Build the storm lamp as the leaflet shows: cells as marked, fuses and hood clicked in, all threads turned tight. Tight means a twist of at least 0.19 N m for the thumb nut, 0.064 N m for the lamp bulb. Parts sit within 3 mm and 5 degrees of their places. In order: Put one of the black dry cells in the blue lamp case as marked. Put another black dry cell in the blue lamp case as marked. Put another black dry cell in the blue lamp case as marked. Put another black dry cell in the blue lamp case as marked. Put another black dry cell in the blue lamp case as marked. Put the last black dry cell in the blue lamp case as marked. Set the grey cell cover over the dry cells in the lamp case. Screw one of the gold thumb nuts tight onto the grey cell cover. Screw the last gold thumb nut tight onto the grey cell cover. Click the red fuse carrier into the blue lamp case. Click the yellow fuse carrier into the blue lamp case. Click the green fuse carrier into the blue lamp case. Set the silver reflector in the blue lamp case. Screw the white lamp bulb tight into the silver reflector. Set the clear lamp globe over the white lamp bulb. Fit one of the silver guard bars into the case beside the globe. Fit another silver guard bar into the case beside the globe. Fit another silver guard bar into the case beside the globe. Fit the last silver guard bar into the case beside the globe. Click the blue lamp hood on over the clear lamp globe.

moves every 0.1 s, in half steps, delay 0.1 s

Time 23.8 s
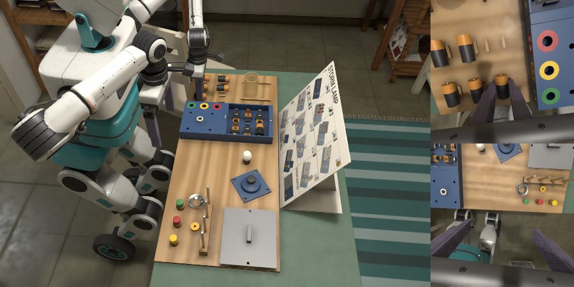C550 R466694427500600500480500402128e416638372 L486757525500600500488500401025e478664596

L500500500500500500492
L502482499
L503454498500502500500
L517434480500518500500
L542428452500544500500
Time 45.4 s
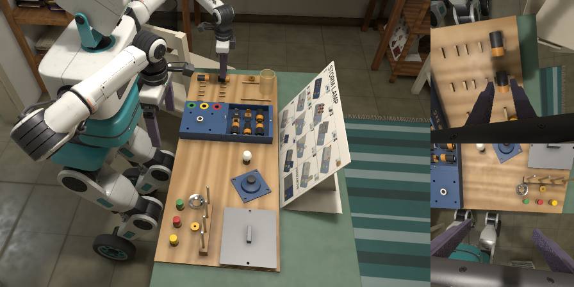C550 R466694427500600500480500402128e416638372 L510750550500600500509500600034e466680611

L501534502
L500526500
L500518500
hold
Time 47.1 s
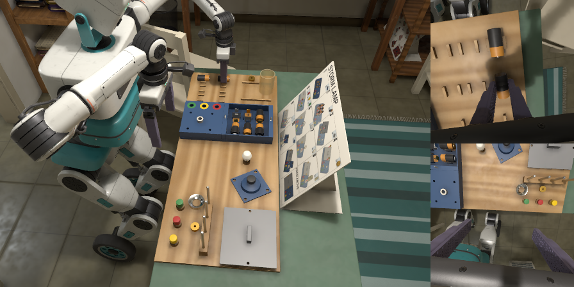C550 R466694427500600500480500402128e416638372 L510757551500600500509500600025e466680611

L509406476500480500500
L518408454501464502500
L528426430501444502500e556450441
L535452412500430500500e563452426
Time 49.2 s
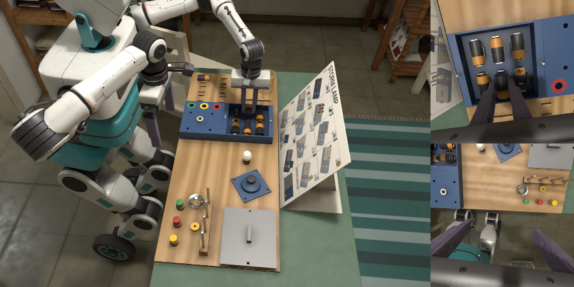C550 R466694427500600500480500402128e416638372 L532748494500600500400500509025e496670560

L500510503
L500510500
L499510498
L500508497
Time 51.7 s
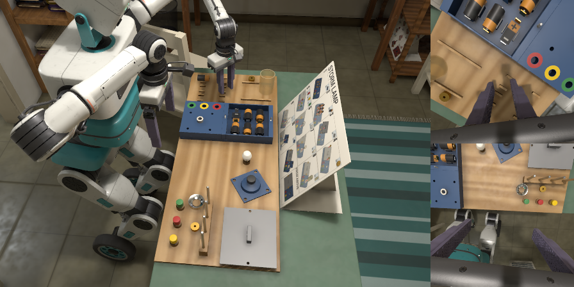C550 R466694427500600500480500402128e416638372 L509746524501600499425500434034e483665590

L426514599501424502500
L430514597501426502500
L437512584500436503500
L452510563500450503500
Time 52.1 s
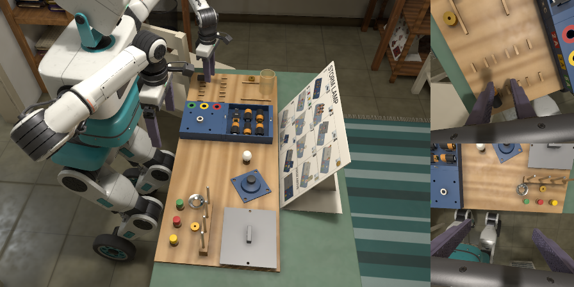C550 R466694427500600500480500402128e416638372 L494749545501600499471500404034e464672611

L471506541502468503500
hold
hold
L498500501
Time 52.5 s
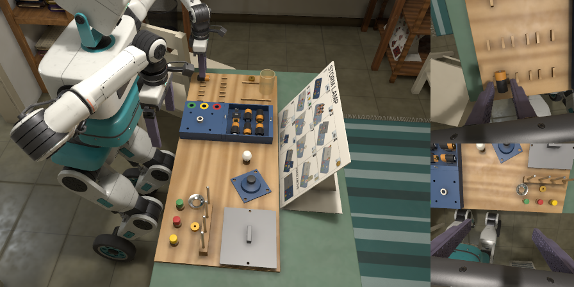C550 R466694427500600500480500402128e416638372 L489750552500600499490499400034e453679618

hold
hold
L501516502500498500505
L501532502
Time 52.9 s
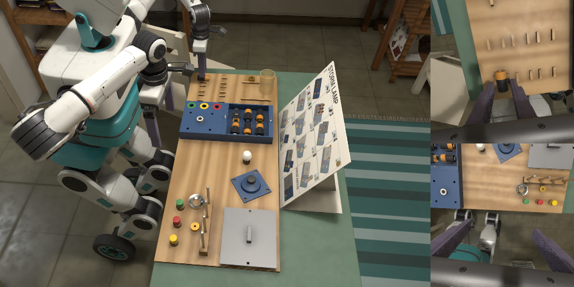C550 R466694427500600500480500402128e416638372 L489750552500600500490500400034e453679618

L501534502
L501528502
L500516500
L500506500
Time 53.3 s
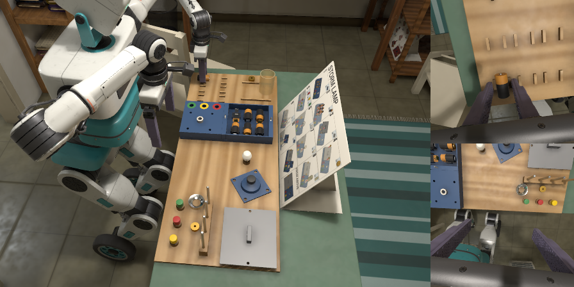C550 R466694427500600500480500402128e416638372 L489757553500600500491500400039e453681618

hold
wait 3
L500500500502500499479
hold
L500500500500500500500
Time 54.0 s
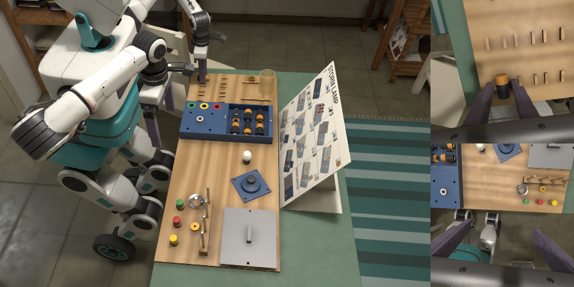C550 R466694427500600500480500402128e416638372 L489757553500600501491501400039e454681618

hold
hold
hold
L500482500
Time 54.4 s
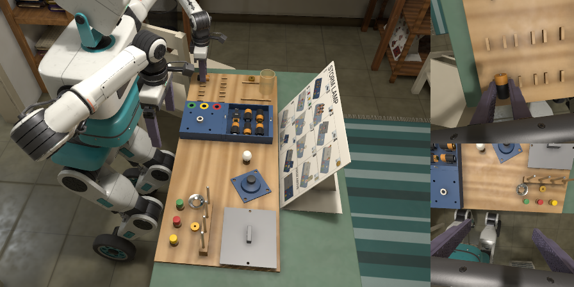C550 R466694427500600500480500402128e416638372 L489757553500600500491500400025e454681618

L500454497500500500493
L512436476500518500500
L532438442500546500500
L550454413501568502500
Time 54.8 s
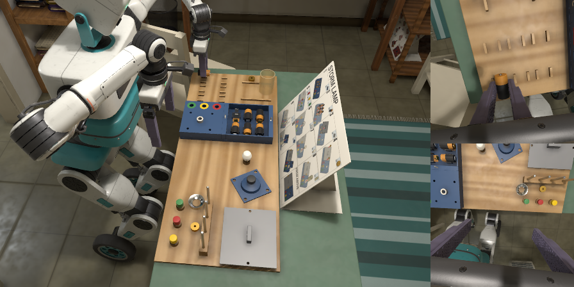C550 R466694427500600500480500402128e416638372 L491747549500600500481500402025e455678617

L558476400500580500500
L559492394500584500500e590458409
L559498394499586498500e580470403
L560500393497586500500e572486402
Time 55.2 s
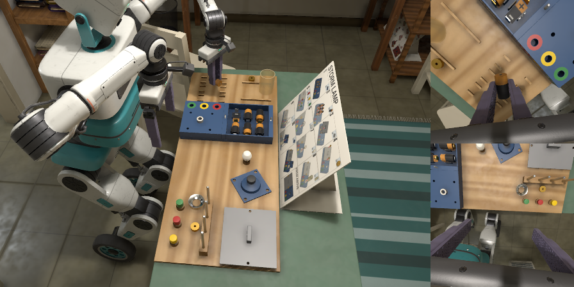C550 R466694427500600500480500402128e416638372 L503742527499600501429500430025e476667599

L560504393497584500500e564498401
L560504396499582498500e554504401
L558502400499580498500e545512402
L546512421499564498500e531518425
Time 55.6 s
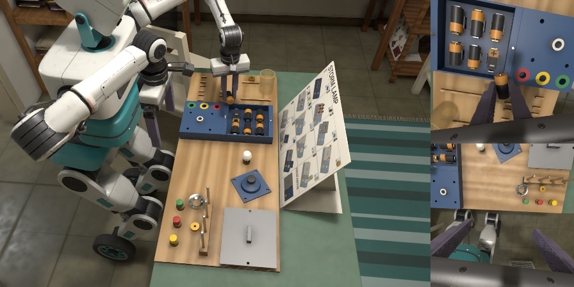C550 R466694427500600500480500402128e416638372 L515743504499600501401499486025e490665577

L526530458498534497500e518520460
L512532486498512497500e506512491
L506518501e501506502
hold
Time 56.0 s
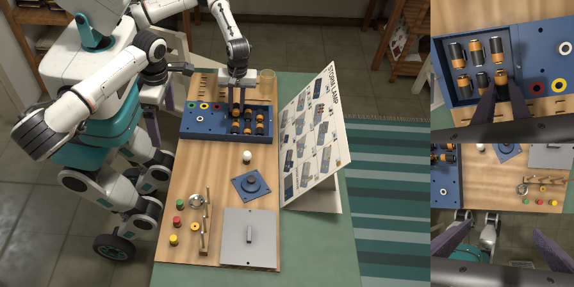C550 R466694427500600500480500402128e416638372 L520747496500600500400500509025e495668565

L501500502500500500500
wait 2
L500502500
L500506500
L500510500
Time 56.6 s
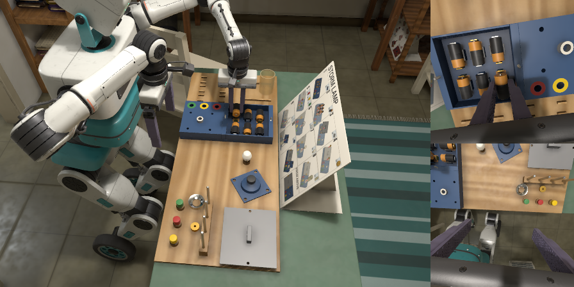C550 R466694427500600500480500402128e416638372 L520748496500600500400500509025e495669566

L500510500
L500508500
L501508502
L501508502
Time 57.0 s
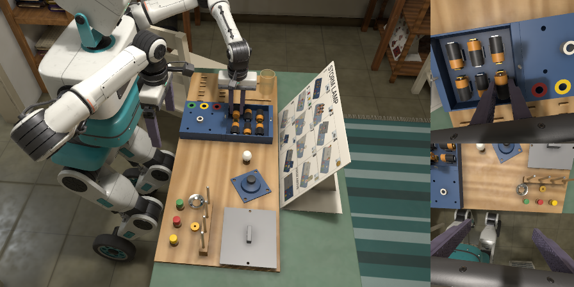C550 R466694427500600500480500402128e416638372 L521750496500600500400500509025e495670565

L501510502
L498510501
L498510501
L500506500
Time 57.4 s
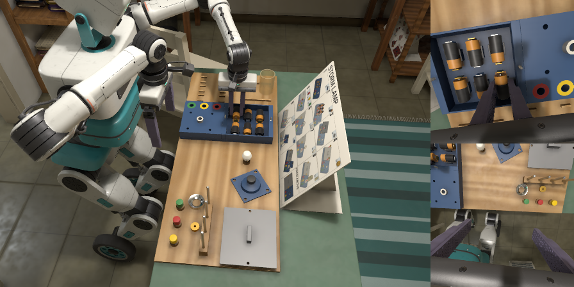C550 R466694427500600500480500402128e416638372 L520752496500600500400500509025e496671566

hold
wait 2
L500500500500500500510
L500500500500500500509
hold
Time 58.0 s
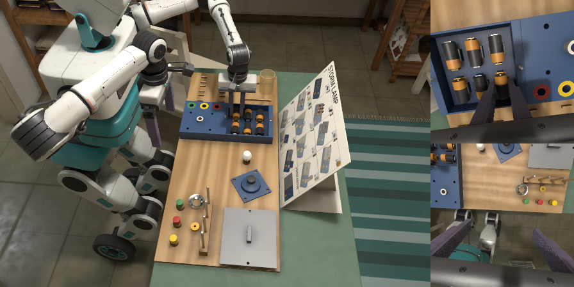C550 R466694427500600500480500402128e416638372 L521753496500600500400500509025e496671566

hold
L501484502
L501454502502498499500
L504432512500478500500
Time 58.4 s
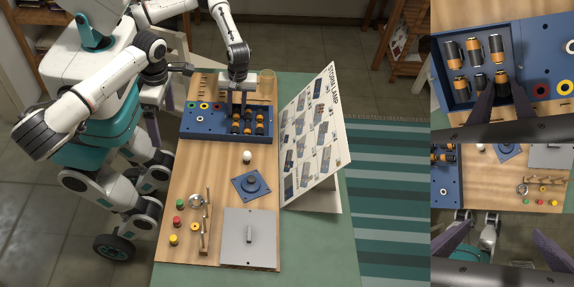C550 R466694427500600500480500402128e416638372 L521752496500600500400500509034e496671566

L508430531500448500500e483464525
L514444547500428500500e479464533
L517462550500418500500e481474534
L518476551500416500500e482484533
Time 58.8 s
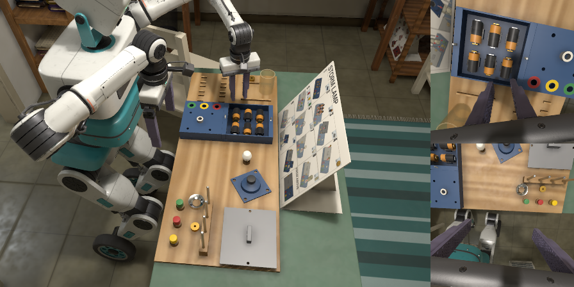C550 R466694427500600500480500402128e416638372 L523738502501600500403500476034e492664571

L516484553500416500500e482488533
L515488551500416500500e484494532
L517492550500416500500e484494529
L518494551500416500500e485492526
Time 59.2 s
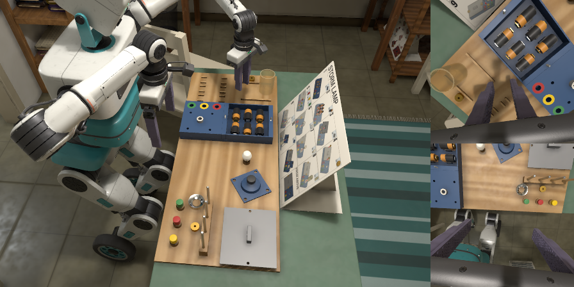C550 R466694427500600500480500402128e416638372 L527733514500600500443500418034e488661578

L518494551500414500500e485494526
L517494550500414500500e483494525
L515496551500416500500e484494522
L518496551500416500500e484496522
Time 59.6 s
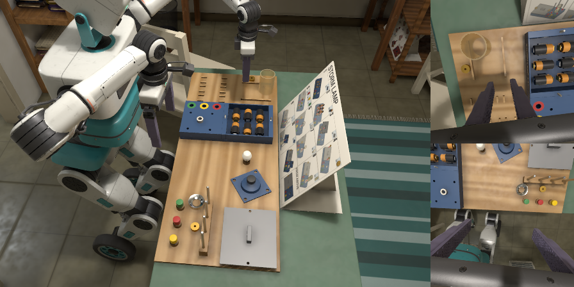C550 R466694427500600500480500402128e416638372 L530732526500600500504500400034e485660584

L518498551500416500500e485498521
L517500550500416500500e485498521
L515504551500416500500e487500520
L515514551500416500500e489504518
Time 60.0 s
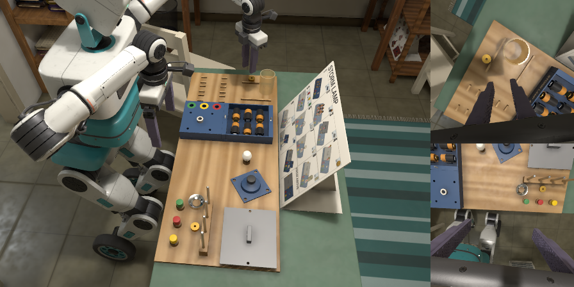C550 R466694427500600500480500402128e416638372 L534732537500600500563500422034e481659589

L518524551500416500500e488510521
L516542548500420500500e495524521
L515568544500428500500e501542522
L511578532502448499500e503540515
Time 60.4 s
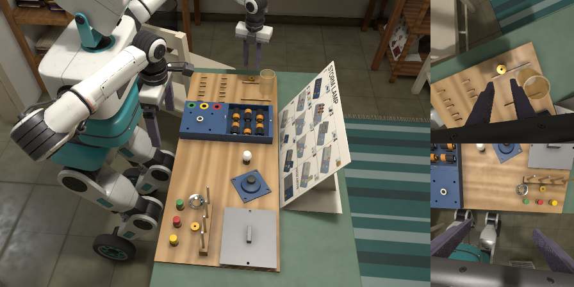C550 R466694427500600500480500402128e416638372 L537738546500600500594500466034e479662593

L505572516502474499500e505528506
L501548504e504512499
L500520500e503504498
L502502499500500500500e500502500
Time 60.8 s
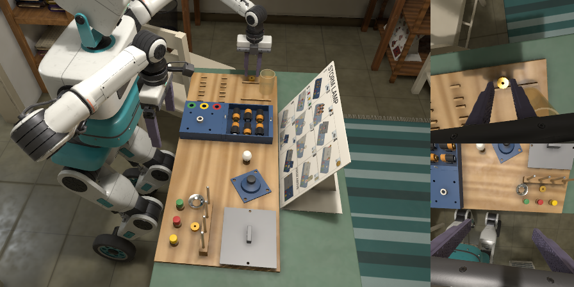C550 R466694427500600500480500402128e416638372 L539753551500600500600500490034e480668595

hold
hold
hold
R500498497500502500500
R503498490502506499500
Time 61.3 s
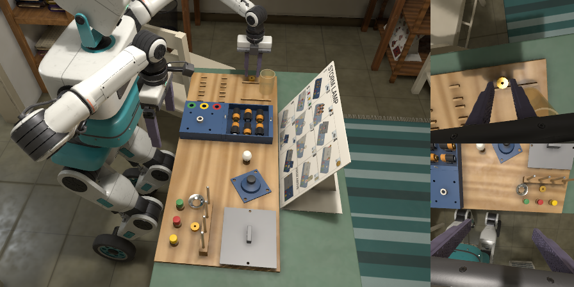C550 R466694427500600500480500402128e416638372 L539752551500600500600500490034e481669595

R504496482500510497500
R507494475500514497500e478498494
R507492470501518494500e471498494
R508490464502520493500e467504489
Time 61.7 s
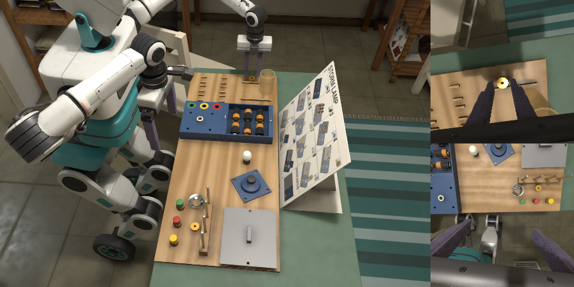C550 R467693424502600501474501404128e413639371 L539752551500600500600500490034e481668595

R507490455502524493500e464506489
R506488451504528495500e460508487
R504488445505532494500e458512486
R503490440507534492500e454518484
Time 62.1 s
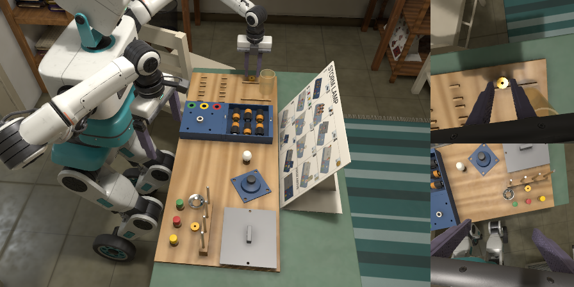C550 R468691413507600503454506411128e406640368 L539752551500600500600500490034e481668595

R501492437508536491500e451522484
R499496434510536493500e450526482
R496498431512538493500e453532483
R495502432515538494500e454538482
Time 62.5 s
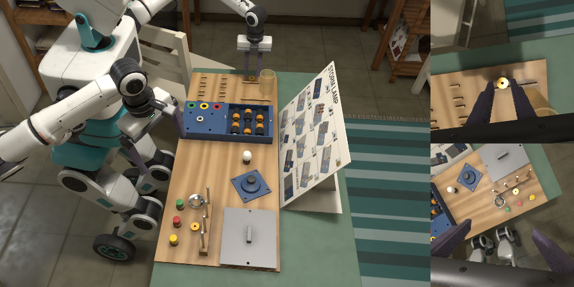C550 R468689399515599508432516428128e395645364 L539752551500600500600500490034e481668595

R493510433516538495500e457542482
R492516436519538496500e461548481
R494524442520536497500e467554482
R496530448522534499500e474558482
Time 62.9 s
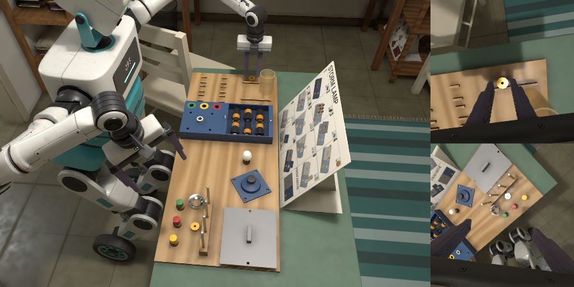C550 R467692385522596517416528454128e385655360 L539752551500600500600500490034e481668595

R500536456523532501500e483560483
R504542465524530502500e491562484
R509548476525526504500e499562486
R518552487524522505500e512560486 L500500500
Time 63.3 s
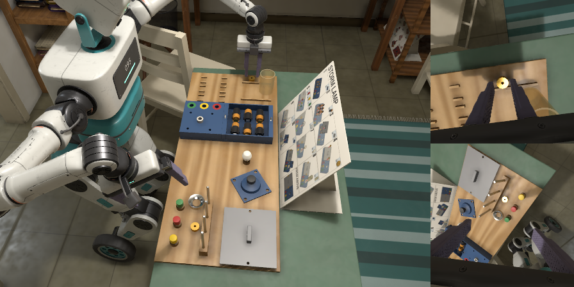C550 R467700376528592529408534481128e381669356 L539753551500600500600500490034e481669595

R523552498523518508500e522560486
R528554507520514510500e535556487
R533552518518510511500e540554490
R539548526516508511500e550546493 Le499498498
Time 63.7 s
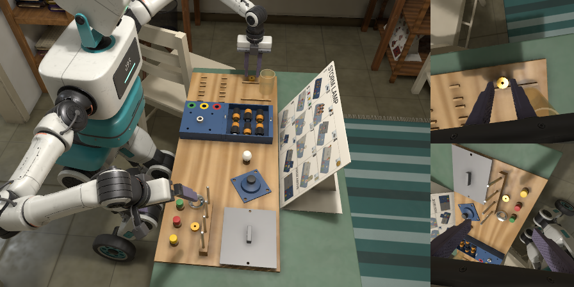C550 R473711376527587541405530498128e386682353 L539752551500600500600500490034e481669595

R541544532512504513500e554536492
R547540540508502514500e566526496
R548536544503502515500e567518500
R542530544500500513500e564506502
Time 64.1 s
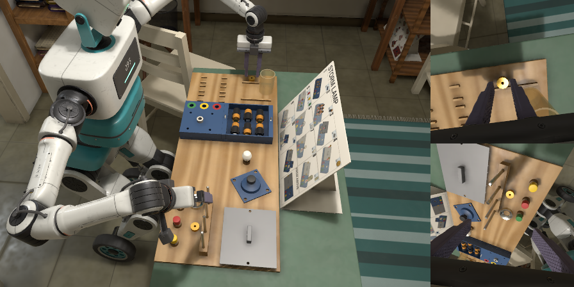C550 R482721383519586548402520503128e398691352 L539753551500600500600500490034e481668595

R540524540497498512500e561496505
R539520536492500513500e563492508
R537516533488500511500e559482509
R533512531486500511500e556476511
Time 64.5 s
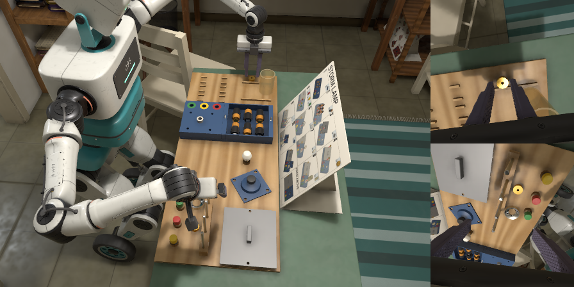C550 R491726392509589545400509502128e412691353 L539753551500600500600500490034e481668595

R529508523483500510500e552472514 Le498498501
R527506517482500509500e546468516
R526502508479502505500e541464515 Le498506504
R522498503478504504500e537462517
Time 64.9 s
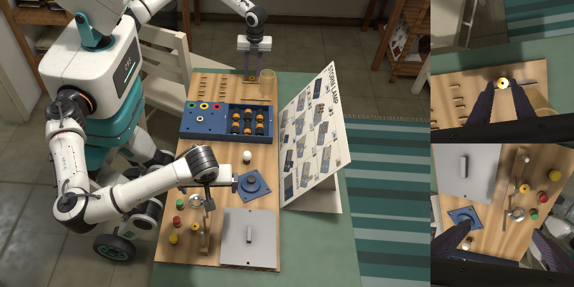C550 R497727397502594533400502501128e424685356 L539752551500600500600500490034e481668595

R522496499478504504500e533462518
R519492496480504503500e527460517
R516492491481504501500e522462516
R513490488481506501500e516464515
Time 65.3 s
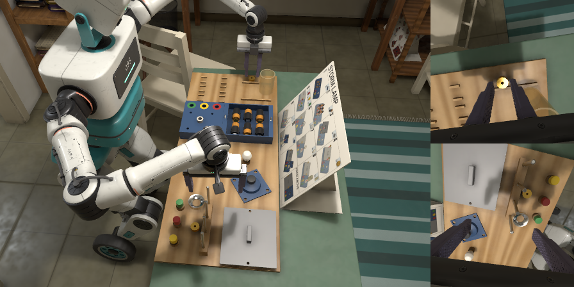C550 R502726396500599517400500504128e432676360 L539752551500600500600500490034e481669595

R512490489483506500500e515472514
R509490488486504501500e511474512
R507492490488504501500e507480510
R507492492490504500500e507482510
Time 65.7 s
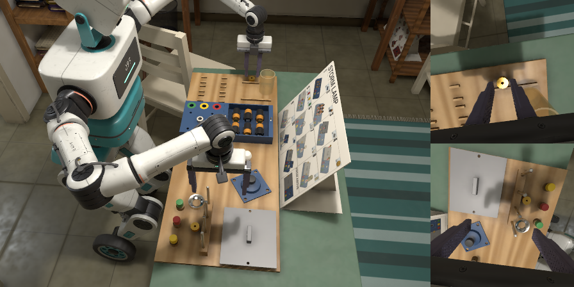C550 R504724394500600505400499508128e435670363 L539752551500600500600500490034e481669595

R504494492492502499500e502486506
hold
hold
R500500500
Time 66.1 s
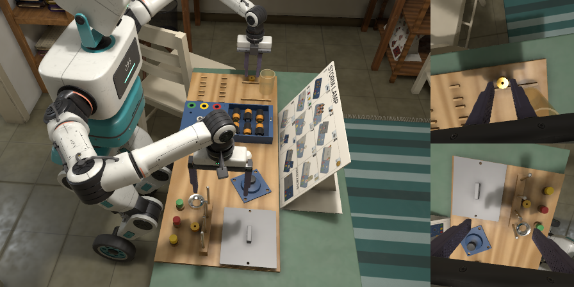C550 R505723392500600501400500509128e436667364 L539752551500600500600500490034e481669595

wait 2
R517498485500500500460
R536498468500500500460
R554508452500500500460
R564522442
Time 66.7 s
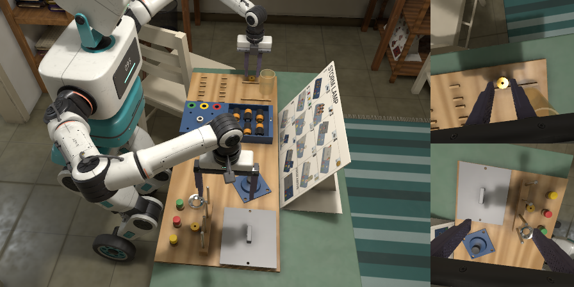C550 R510723388500600501400500509128e438667366 L539752551500600500600500490034e481669595

R566544441
R559566449497500500460
R543580464497500500460
R525584477499500498465
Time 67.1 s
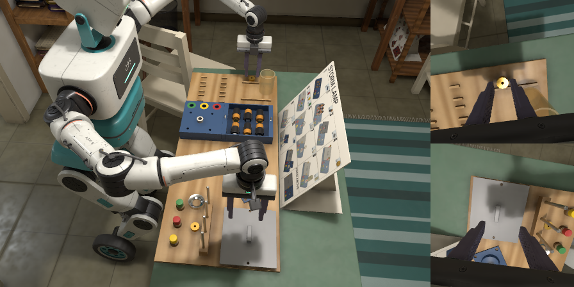C550 R523734376499600501400499509061e448671371 L539753551500600500600500490034e481669595

R510572487
R505552496
R503528500
hold
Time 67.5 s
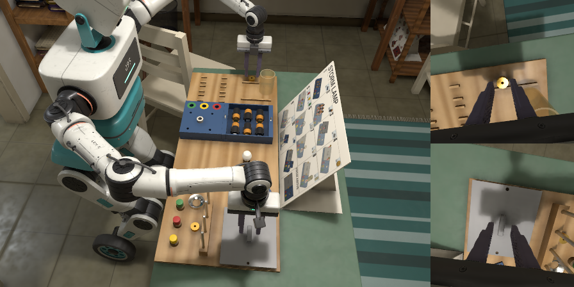C550 R525748374499600501400499509036e450678372 L539752551500600500600500490034e481669595

hold
hold
R500516500497502500500
R500532500
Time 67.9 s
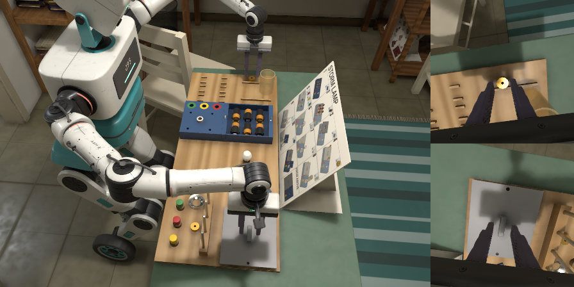C550 R525748374500600501400500509036e450679372 L539752551500600500600500490034e481669595

R498536501499502498500
R500530503
R500518500
hold
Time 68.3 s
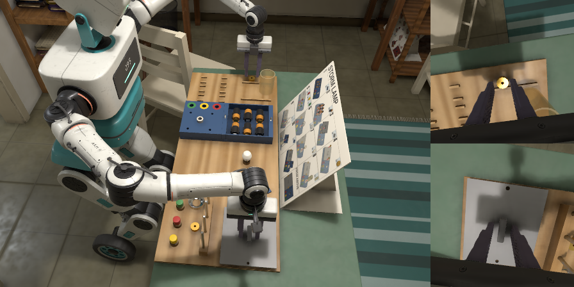C550 R525756374500600499401501511036e450682372 L539752551500600500600500490034e481669595

hold
hold
R500500500500500500464
hold
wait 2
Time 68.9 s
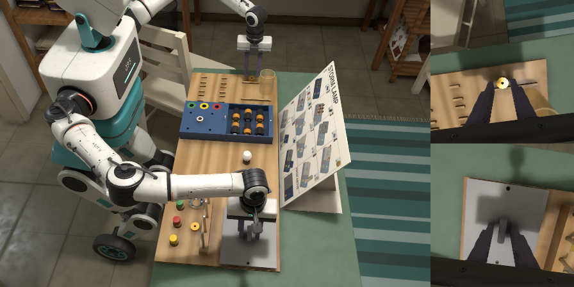C550 R525756374501600499401501511035e450682372 L539753551500600500600500490034e481669595

hold
hold
R501484502e502484503
R500454503500498500500
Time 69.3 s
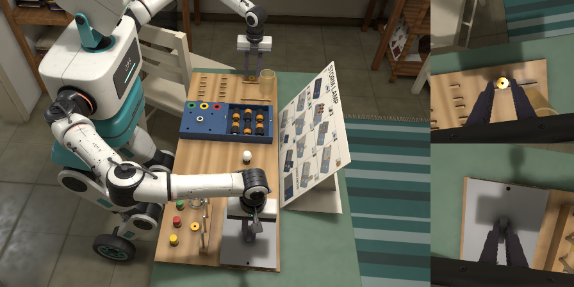C550 R525756374500600499401500511013e450682372 L539753551500600500600500490034e481669595

R502430526500490500500
R504426562500476500500
R504440594500462500500
R506462612500454500500
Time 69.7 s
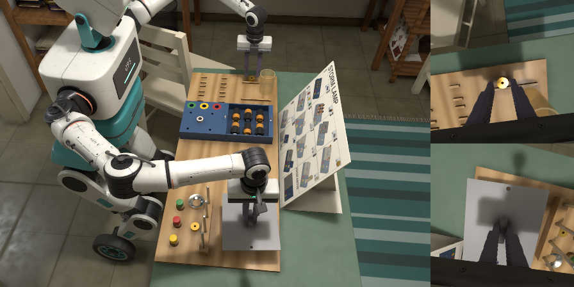C550 R526742383501600499400501498013e450675373 L539752551500600500600500490034e481669595

R506482622501450502500
R507494627501448502500
R507500627500450500500
R505500625500450500500
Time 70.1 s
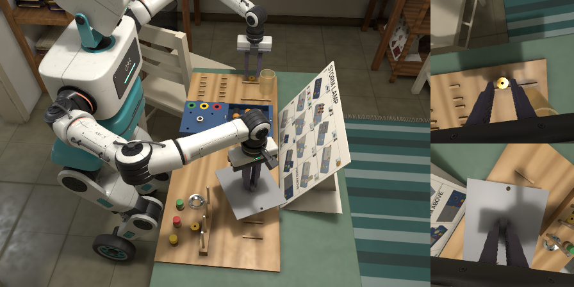C550 R527738406501600499406500465013e456673380 L539753551500600500600500490034e481669595

R505500625501448502500
R507500627501448502500e541496569
R508500626502450499500e539496573
R507498624502450499500e535498578
